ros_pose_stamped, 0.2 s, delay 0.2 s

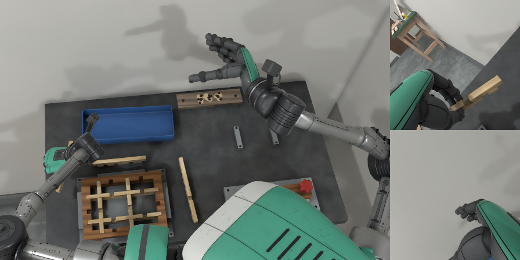R 437 125 608, 23 94 -25, 97 -25 -7, 96, tips 15 -12 123, 21 106 124, 4 106 125, -13 107 122, -28 104 102. L 399 492 80, 0 0 -100, -8 -100 0, 8, tips 15 -35 125, 24 -58 125, 6 -58 125, -10 -40 61, -21 -40 56. Base. Camera -225 154 1459, 50 -2 -87, 7 -100 6
right_pose: {position: {x: 0.4366, y: 0.1251, z: 0.6081}, orientation: {x: -0.639, y: -0.467, z: -0.466, w: 0.396}}
right_gripper: {position: 0.0960}
right_thumb: {thumb_x: 0.0150, thumb_y: -0.0120, thumb_z: 0.1231}
right_index: {index_x: 0.0211, index_y: 0.1056, index_z: 0.1242}
right_middle: {middle_x: 0.0040, middle_y: 0.1063, middle_z: 0.1253}
right_ring: {ring_x: -0.0125, ring_y: 0.1067, ring_z: 0.1216}
right_little: {little_x: -0.0281, little_y: 0.1044, little_z: 0.1022}
left_pose: {position: {x: 0.3986, y: 0.4916, z: 0.0802}, orientation: {x: 0.999, y: -0.040, z: 0.002, w: 0.001}}
left_gripper: {position: 0.0079}
left_thumb: {thumb_x: 0.0151, thumb_y: -0.0352, thumb_z: 0.1248}
left_index: {index_x: 0.0235, index_y: -0.0581, index_z: 0.1252}
left_middle: {middle_x: 0.0065, middle_y: -0.0579, middle_z: 0.1255}
left_ring: {ring_x: -0.0100, ring_y: -0.0404, ring_z: 0.0615}
left_little: {little_x: -0.0208, little_y: -0.0401, little_z: 0.0556}
base: {forward: 0.0000, left: 0.0000, turn_left: 0.000}

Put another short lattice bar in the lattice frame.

right_pose: {position: {x: 0.4371, y: 0.1252, z: 0.6078}, orientation: {x: -0.639, y: -0.467, z: -0.466, w: 0.395}}
left_pose: {position: {x: 0.4461, y: 0.4493, z: 0.0872}, orientation: {x: 0.936, y: -0.351, z: 0.006, w: 0.006}}
left_gripper: {position: 0.0000}
left_thumb: {thumb_x: 0.0161, thumb_y: -0.0443, thumb_z: 0.1222}
left_index: {index_x: 0.0226, index_y: -0.0530, index_z: 0.1235}
left_middle: {middle_x: 0.0061, middle_y: -0.0528, middle_z: 0.1234}
left_ring: {ring_x: -0.0099, ring_y: -0.0413, ring_z: 0.0578}
left_little: {little_x: -0.0208, little_y: -0.0398, little_z: 0.0530}
